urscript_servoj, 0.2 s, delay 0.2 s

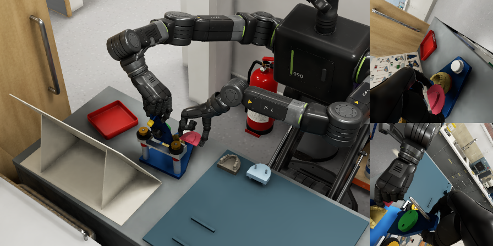R joints 117 29 -85 40 126 -97 -77, 613 -227 230, 17 1 -99, -8 100 0, 19, tips 15 23 124, 14 70 125, 6 45 63, -10 43 56, -22 42 51. L joints 105 3 -88 83 78 -53 -9, 519 -179 91, 42 1 -91, -6 100 -2, 39, tips 15 -10 125, 15 -82 126, 6 -44 67, -10 -41 59, -22 -41 53. Torso joints 214. Base. Camera 1465 540 1293, -57 -44 -69, -60 80 -2
servoj([2.0370, 0.5087, -1.4854, 0.6910, 2.1931, -1.6845, -1.3501]) # right
rq_move(203) # right
set_thumb([0.015, 0.023, 0.124]) # right
set_index([0.014, 0.070, 0.125]) # right
set_middle([0.006, 0.045, 0.063]) # right
set_ring([-0.010, 0.043, 0.056]) # right
set_little([-0.022, 0.042, 0.051]) # right
servoj([1.8291, 0.0506, -1.5374, 1.4420, 1.3626, -0.9184, -0.1522]) # left
rq_move(152) # left
set_thumb([0.015, -0.010, 0.125]) # left
set_index([0.015, -0.082, 0.126]) # left
set_middle([0.006, -0.044, 0.067]) # left
set_ring([-0.010, -0.041, 0.059]) # left
set_little([-0.022, -0.041, 0.053]) # left
set_torso([0.214])
set_base([0.000, 0.000, 0.0000])

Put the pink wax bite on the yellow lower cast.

servoj([2.0357, 0.5083, -1.4859, 0.6931, 2.1924, -1.6818, -1.3496]) # right
rq_move(243) # right
set_thumb([0.016, 0.046, 0.117]) # right
set_index([0.018, 0.047, 0.118]) # right
set_ring([-0.010, 0.042, 0.056]) # right
set_little([-0.021, 0.042, 0.051]) # right
servoj([1.8020, -0.1290, -1.5387, 1.2091, 1.3562, -0.9000, -0.2033]) # left
rq_move(193) # left
set_thumb([0.015, -0.015, 0.124]) # left
set_index([0.015, -0.077, 0.126]) # left
set_middle([0.006, -0.045, 0.067]) # left
set_ring([-0.011, -0.042, 0.059]) # left
set_base([0.000, 0.000, -0.0002])
